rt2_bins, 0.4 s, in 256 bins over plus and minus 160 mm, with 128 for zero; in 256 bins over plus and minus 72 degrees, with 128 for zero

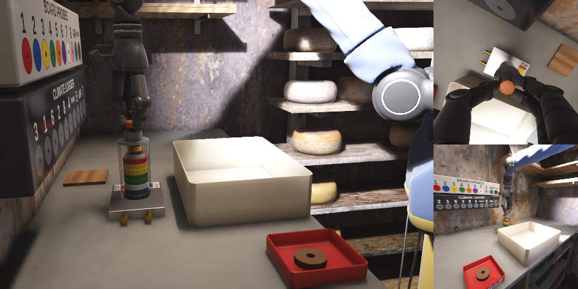R 528 -728 1061, 0 0 -100, -41 -91 0, 21, tips 0 -22 176, 15 21 178, -15 22 177. Base. Camera 1162 -108 1222, -82 -52 -24, -53 85 -1

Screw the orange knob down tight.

0 128 127 128 127 128 51 247 128 132 126 128 125 127 128 125 127 128 128 128
